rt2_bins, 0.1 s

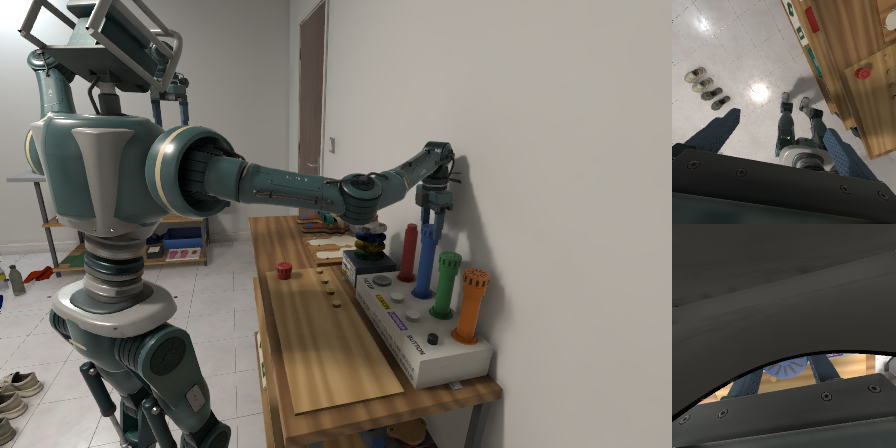R 470 -612 276, 5 -5 -100, -73 -68 -1, 52. L 353 221 503, 0 0 -100, 0 -100 0, 110. Base. Camera -439 -755 583, 86 40 -32, 44 -90 5

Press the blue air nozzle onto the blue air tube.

0 128 128 128 128 128 128 160 128 128 128 128 128 128 0 128 128 128
